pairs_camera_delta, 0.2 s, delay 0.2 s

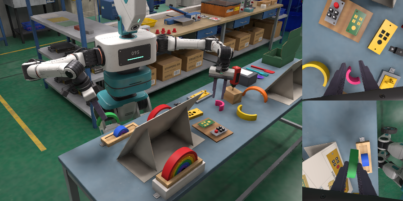R -218 67 1216, 33 74 59, -39 -46 80, 24. L 377 -25 1516, -1 86 50, -94 -17 28, 36. Base. Camera 865, 0 -87 -50

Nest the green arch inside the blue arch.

R: position x=+34 y=-12 z=+84 rotation rx=+1.4 ry=-12.2 rz=-9.2 grip=-7 | L: position x=+58 y=+1 z=+17 rotation rx=-0.2 ry=-0.6 rz=-0.8 | base forward=+0 left=+0 turn_left=+0.0
